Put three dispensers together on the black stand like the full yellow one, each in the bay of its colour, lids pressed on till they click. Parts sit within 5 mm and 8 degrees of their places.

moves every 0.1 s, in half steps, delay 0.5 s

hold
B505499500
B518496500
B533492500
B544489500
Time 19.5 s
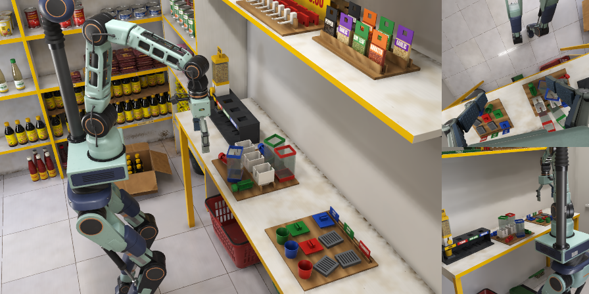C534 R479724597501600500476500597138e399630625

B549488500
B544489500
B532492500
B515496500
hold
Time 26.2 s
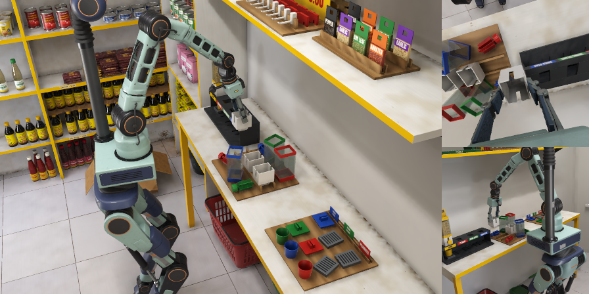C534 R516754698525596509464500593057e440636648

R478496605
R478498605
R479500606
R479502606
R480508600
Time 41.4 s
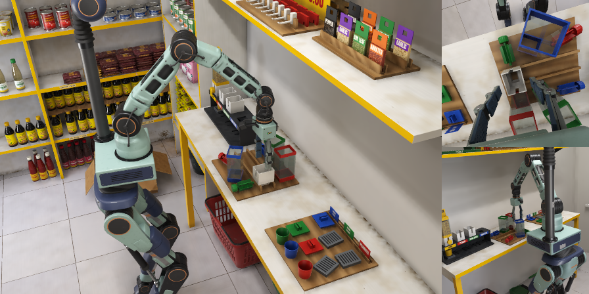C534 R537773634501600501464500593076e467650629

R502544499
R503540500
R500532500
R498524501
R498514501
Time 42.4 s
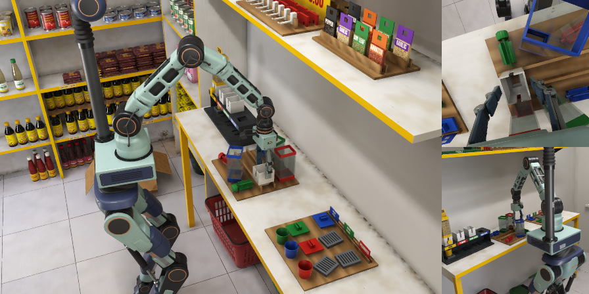C534 R538784634501600499464501593076e472655629

hold
hold
hold
R500498500500500500494
R500488500
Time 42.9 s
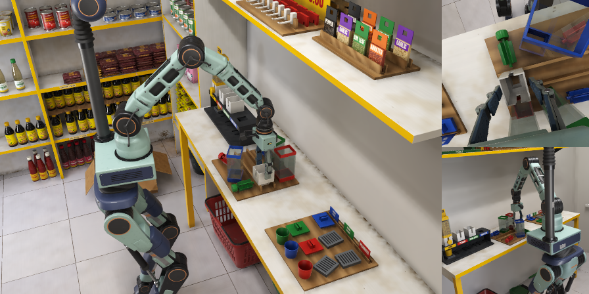C534 R538784634501600499463501593066e473655629

R500474500
R500464500
R500462500
R500476500
R500492500
hold
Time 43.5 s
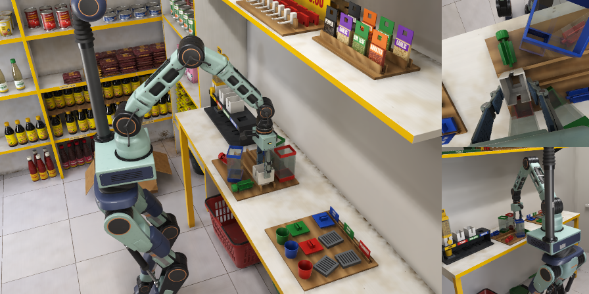C534 R538783634501600499463501593057e472654629

hold
R498472504
R496440511
R489416527
R483410545500502500500
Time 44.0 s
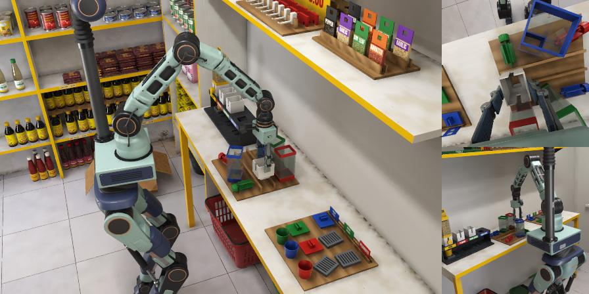C534 R538776634501600499463501593057e469651629

R478414561
R474424574
R471446587
R470466598
R471484605501500502500
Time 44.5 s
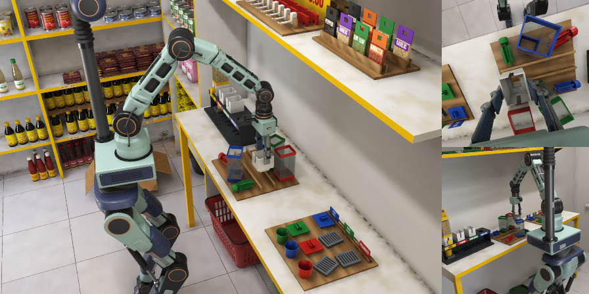C534 R536765636501600500463501593057e463647630

R475492610
R479500609
R480502610
R482506609
R483506611
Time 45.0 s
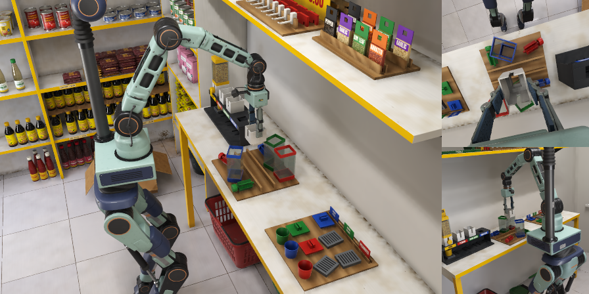C534 R529748658501600499464501593057e452640637

R483510611
R484512608
R484518608
R484522599
R489528574
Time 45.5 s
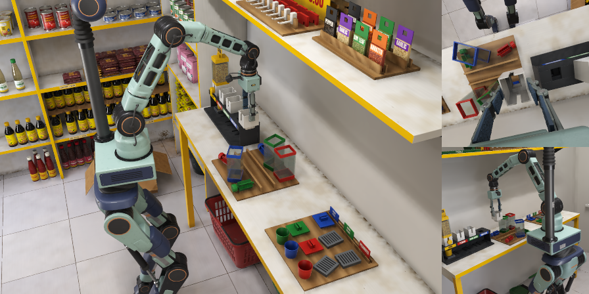C534 R524747688501600500464501593057e453643648

R495532544
R499522517503502500500
hold
hold
hold
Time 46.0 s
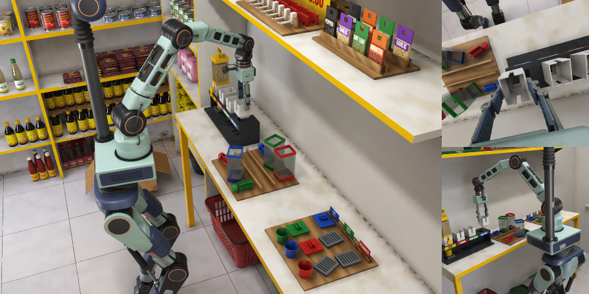C534 R519751717500600500464500593057e458651662

R500500500
R500502500
R501508502499498498500
R501512502
R500516500
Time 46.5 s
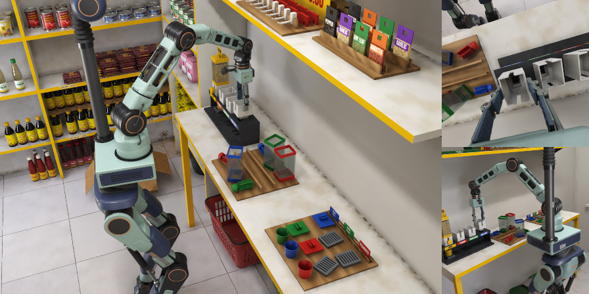C534 R519756723500600501465499594057e460654666

R500518500
R500522500
R500522500
R502520499
R500514500
hold
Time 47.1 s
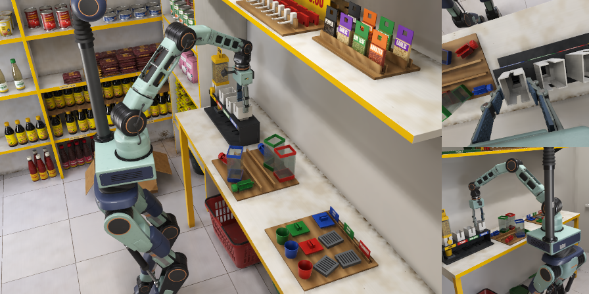C534 R519759723501600500464500593057e460655666

R500504500
hold
hold
R500504500500500500512
hold
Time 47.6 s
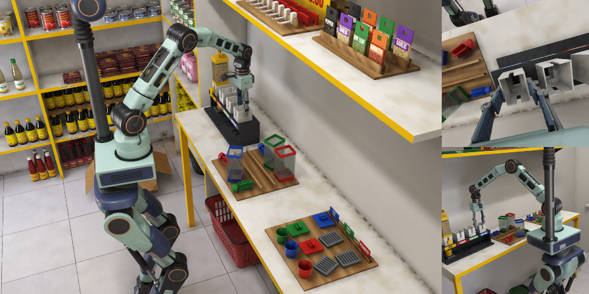C534 R519763723501600500464500593057e461656667

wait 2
R500486500
R500460500
R497444497502504499481
R494444492500514497500
R486458480500526494500
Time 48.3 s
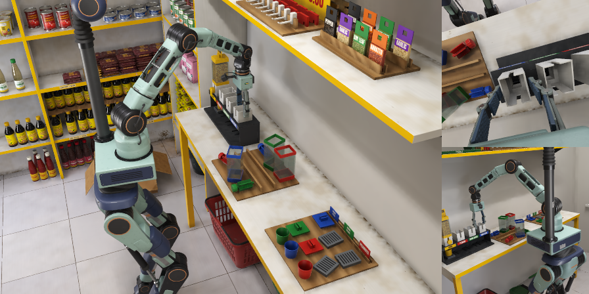C534 R519764723501600500464500593069e461656667

R477474470502532493500
R468490456502536493500
R464502451500538494500
R463512450499538493500
R465516449499538493500
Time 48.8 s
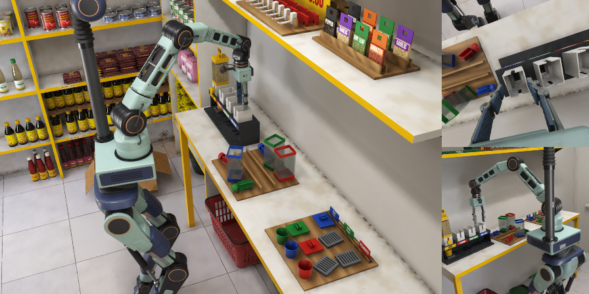C534 R518753722503600500471500596053e458652665

R466522447499538493500
R469526448498536491500
R470532449496536493500
R472534451496538493500
R476538450496538493500
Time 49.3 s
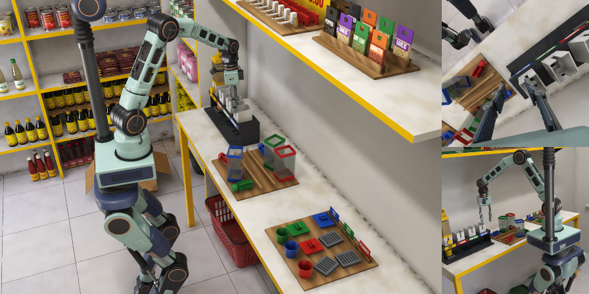C534 R510752711509600500501500600050e446642659

R477542451496538493500
R480546454496538495500
R481548456495538494500
R481552459495536494500
R482556460495536494500
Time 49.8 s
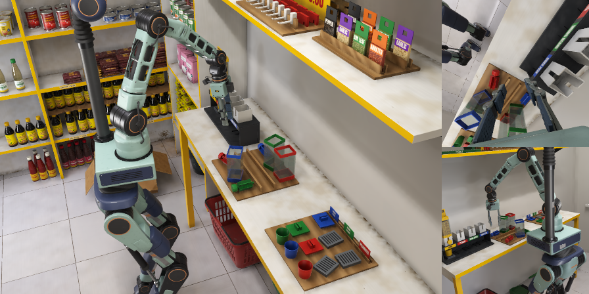C534 R501761696516599494539499592050e437638656

R487556469495532494500
R493548482496526495500
R496534493497516497500
R500516497499508498500
hold
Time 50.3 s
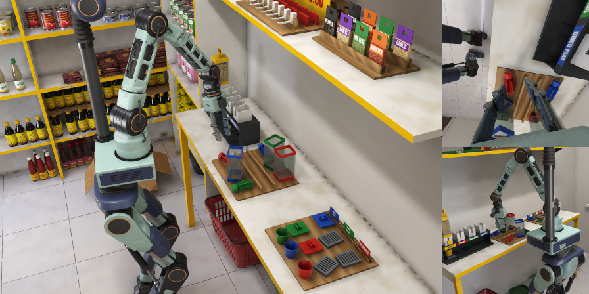C534 R496772685517597485566500575050e436639661

hold
hold
R496516501501500502500
R493534504503502503500
R494542502
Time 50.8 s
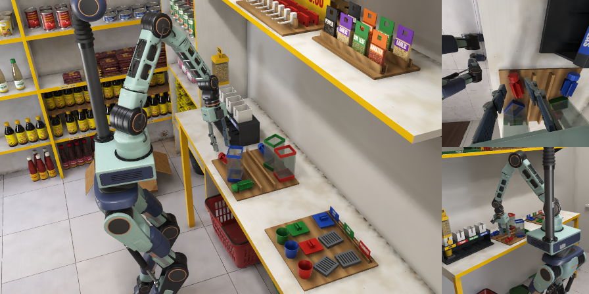C534 R494783680517596479580499560050e439644669

R498540501501502502500
R500534500
R502526499
R500514500
hold
hold
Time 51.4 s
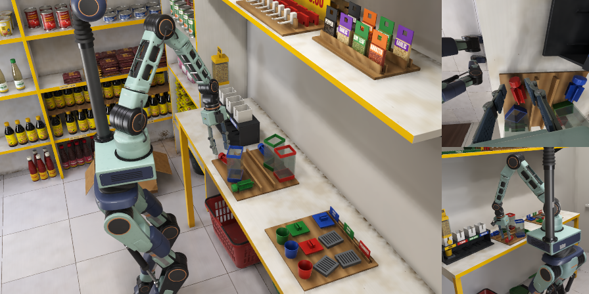C534 R493788681516597480581499559050e441647673

R500500500500500500474
hold
hold
hold
hold
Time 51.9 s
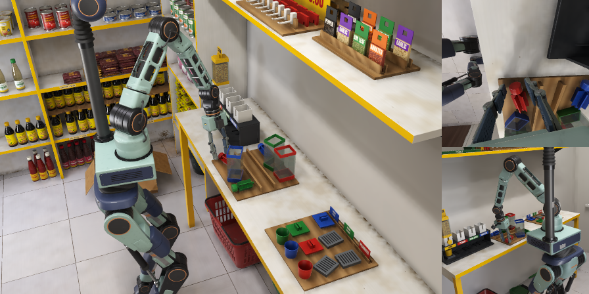C534 R493795681515597480581500559050e444650676

hold
R500498500500500500492
R500488500
R500478500
R500468500
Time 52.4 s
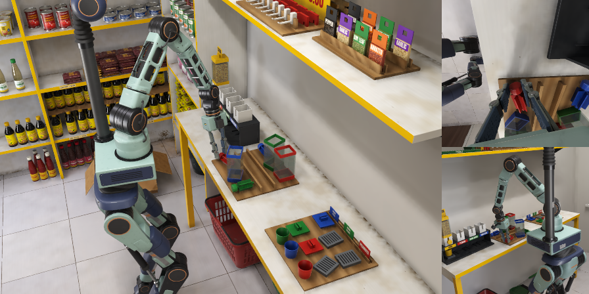C534 R493795681515597480581500559030e444650676

R500466500
R500478500
hold
hold
hold
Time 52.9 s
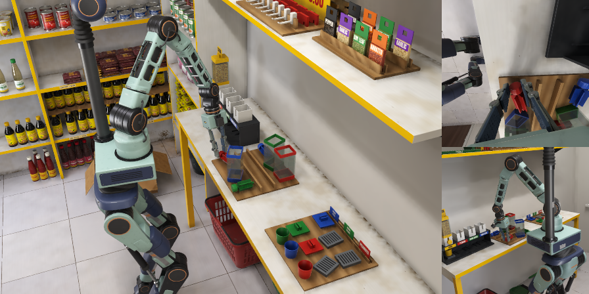C534 R493792681515597480581500559030e443649674

R496478508500490500500
R492454522500478500500
R485436544500470500500
R480430566498466501500
R476430580497464500500
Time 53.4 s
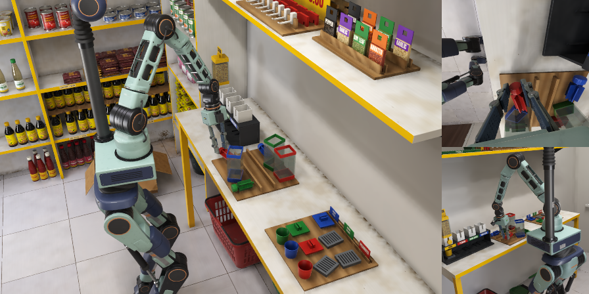C534 R493788681515597480581500559030e441646672

R474434584500462500500
R476436583500462500500
R477438585500462500500
R478442589500462500500
R481446589500462500500
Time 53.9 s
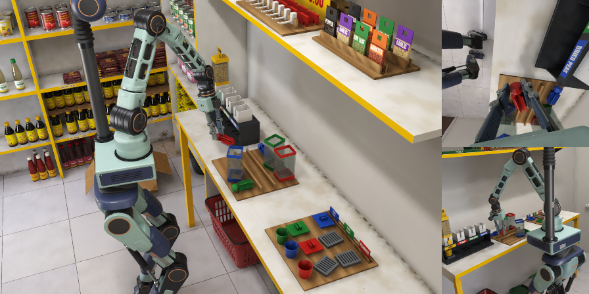C534 R490773692519597484565500576030e434640665

R488452588500464500500
R495460590501464502500
R503468597501462502500
R513478599500460500500
R518488600502462499500
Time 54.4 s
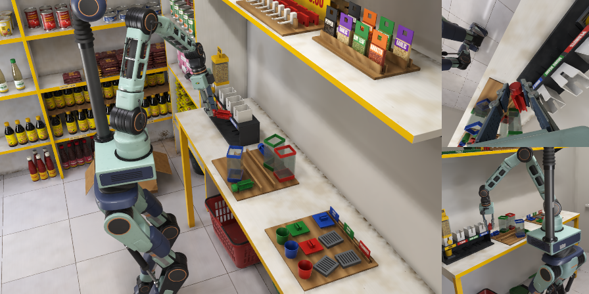C534 R484758713524597490537500593030e427637662

R520494598502462499500
R520504593502462499500
R520512583503464500500
R515522558503470500500e531528524
R509526532502478499500e523518512
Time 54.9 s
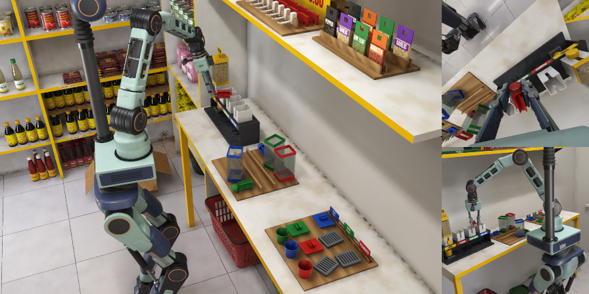C534 R484747741526597499498501600030e430641669

R503518510502488499500
hold
R500500500
hold
hold
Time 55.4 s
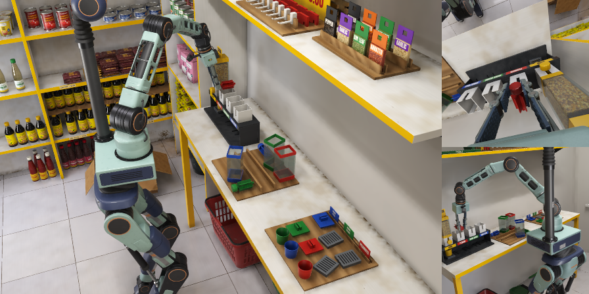C534 R488750761524597507468501595030e438651680

R497506500
R497512500503500500500
R497520500
R500526500
R500530500
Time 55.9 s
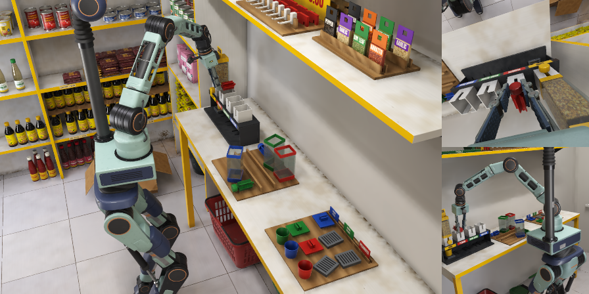C534 R489751762524597509465500594030e439652681

R500532500
R500532500
R498534501
R500530500
R500524500
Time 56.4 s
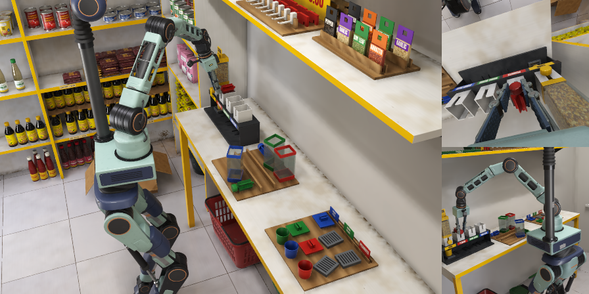C534 R488755762524596510465499594030e440652682

R500516500
R500510500
R498506501
hold
hold
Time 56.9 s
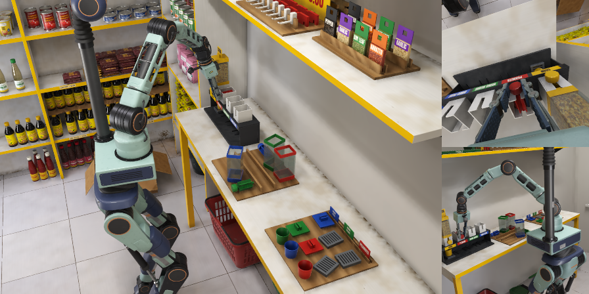C534 R488765762524596510465499594030e441655684

R498504501498500501512
hold
hold
hold
R497486497
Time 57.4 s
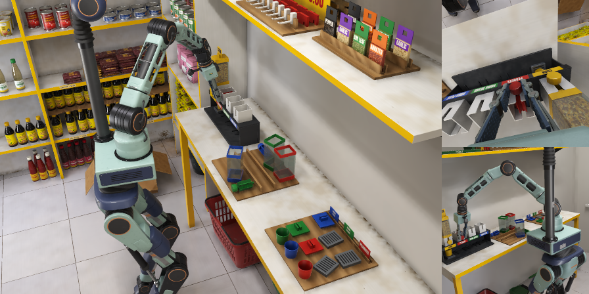C534 R488766762525596510465499594030e441656685

R492464496
R488450492
R487448482
R492462460501500502507
R496478430
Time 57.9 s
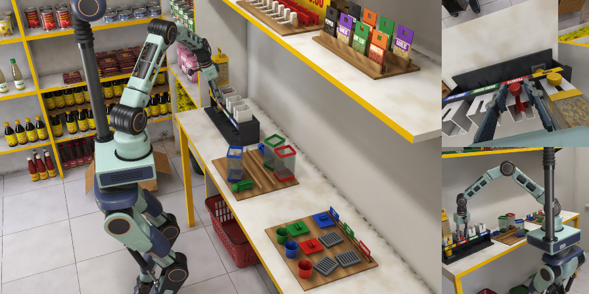C534 R488767763524596510465500594042e441656686

R501490408500500503500
R502498397497500503500
R504502392497500503500
R502504391498500504500
R501502392498500504500
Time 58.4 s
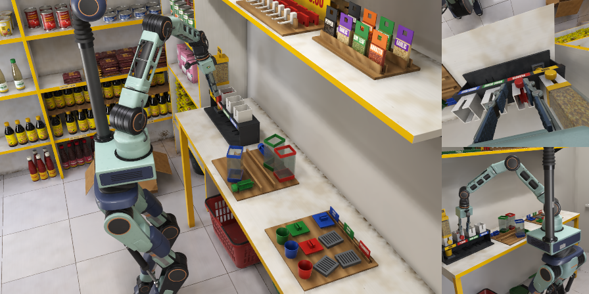C534 R485755756524596510465499594045e438649679

R501504392497500503500
R502504394497498503500
R502504394
R504504392497500503500
R504506392497500505500
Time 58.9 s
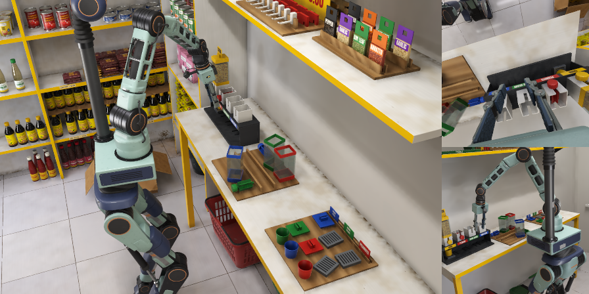C534 R486755728522597510465498593049e434638661

R504506392
R502506394497500503500
R501504392497500503500
R503504395
R505506394498500504500
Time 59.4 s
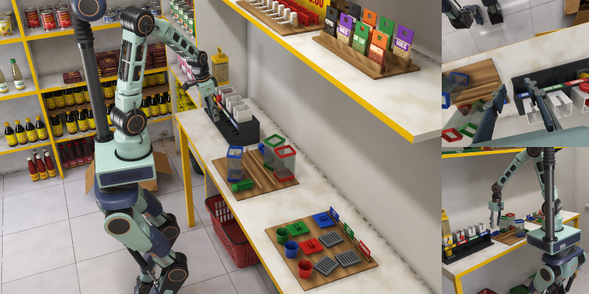C534 R486756701520597509464499593049e427632645

R505508394
R508512394497500503500
R511516394497500503500
R513522398495500504500
R517530399
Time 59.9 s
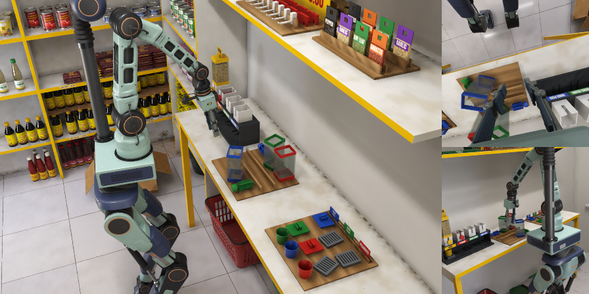C534 R487758672518598508463499593049e419629634

R525540406497500503500
R536550412
R551556431497498503500
R562562453
R559564474
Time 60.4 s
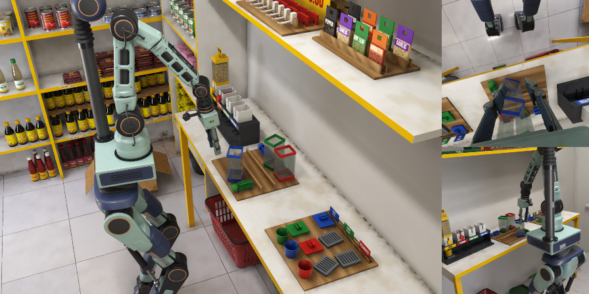C534 R489762641514599507463498593049e418629630

R543558490497500500500
R523538499497500500500
R507516502
R501502502
R501498502500500500500
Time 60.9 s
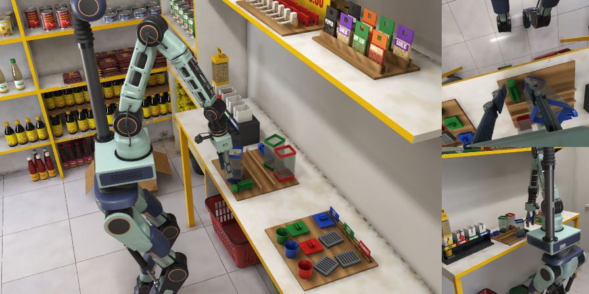C534 R501777622512599506463498593049e441635629

hold
R500500500
R502508499
R504522499499504498500
R504536499
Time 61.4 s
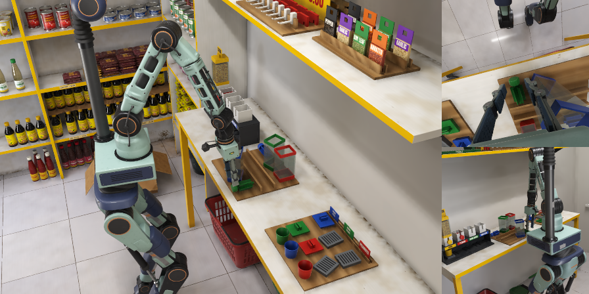C534 R506784621511599505463499593049e453640629

R503542500499502498500
R502538499
R500530500
R500518500
R500508500
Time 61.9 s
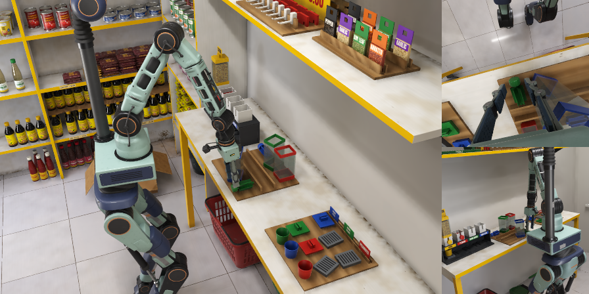C534 R506786621512599505464500593049e455641629

hold
hold
R500498500500500500475
hold
R500500500
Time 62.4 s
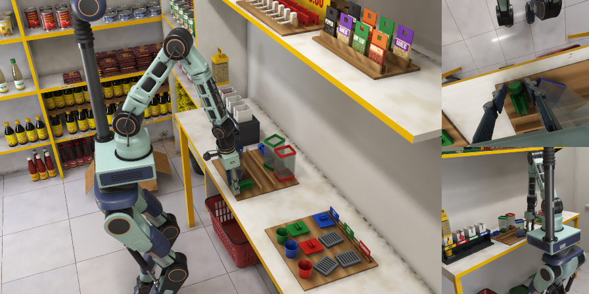C534 R507795621512599504465501594049e462646626

hold
hold
hold
R500494500500500500493
R500484500
R500472500
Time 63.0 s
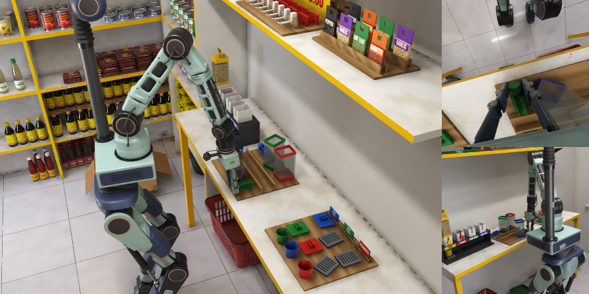C534 R507795621512599504465501594036e462646626

R500466500
R500472500
R500488500
hold
R500500500
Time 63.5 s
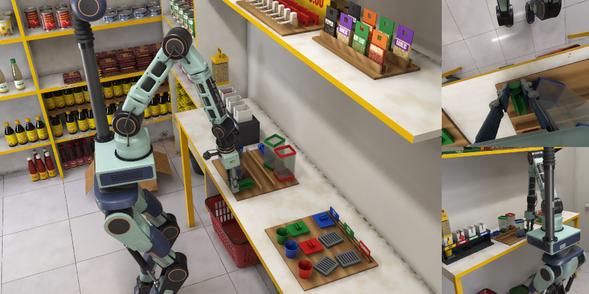C534 R507793621512599504465500594030e461645627

hold
R502484499
R506458498
R513430494
R524412491500500500504
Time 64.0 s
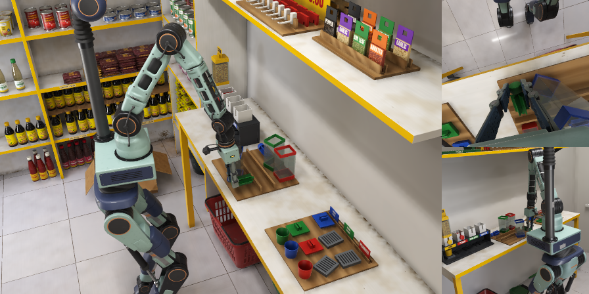C534 R507788621512599504465500594030e456642628

R530402498
R533404511
R528412534
R519430560
R507452583
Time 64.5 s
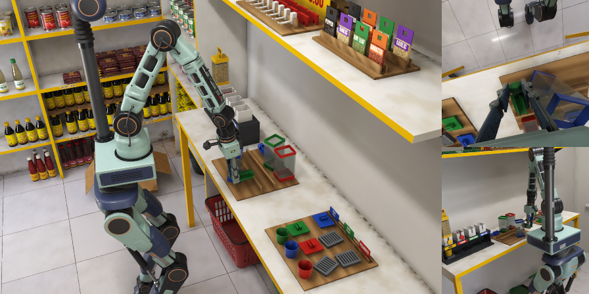C534 R508780621513599504465501594030e450638630

R496470600
R488484607
R484492608
R482494609
R481494608
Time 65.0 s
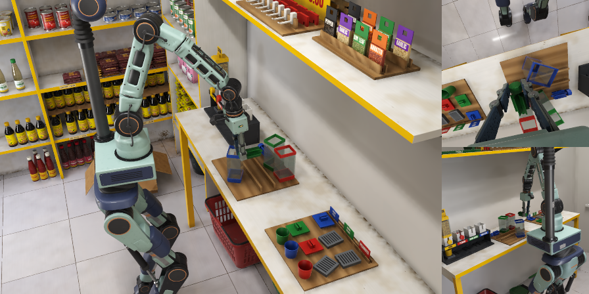C534 R515756627512599504465501594030e437633632

R481494608
R479494606
R482494606
R481496608
R481496608
